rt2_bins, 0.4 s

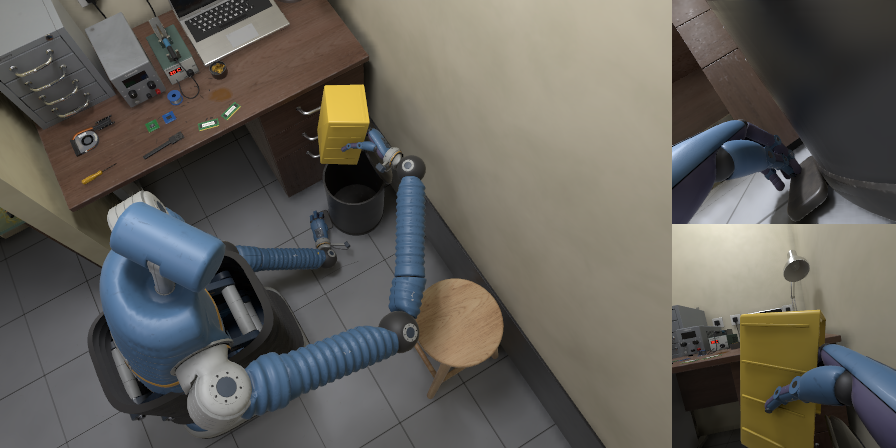R 697 281 715, -71 54 -44, 43 84 34, 0, tips 15 34 145, 23 51 144, 5 46 140, -10 41 136. L 591 377 23, 28 62 -74, -6 -76 -65, 0, tips 15 -51 141, 24 -47 142, 5 -51 143, -11 -42 137. Camera 339 -466 2155, 13 34 -93, 87 -49 -6

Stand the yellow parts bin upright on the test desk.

0 117 113 161 104 77 128 255 128 128 128 128 128 128 128 128 128 128 128 128 128 128 141 128 128 128 255 128 128 128 128 128 128 128 128 128 128 128 128
